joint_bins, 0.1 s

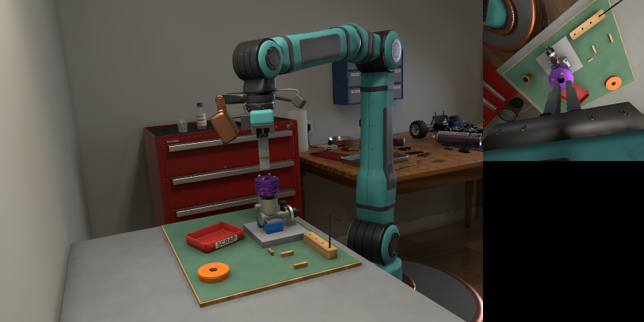R joints -29 -9 105 0 84 47, 504 241 180, 0 0 -100, 32 95 0, 11. Camera 803 1072 372, -28 -94 -20, -95 30 -8

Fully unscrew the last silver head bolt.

128 128 128 129 128 166 26
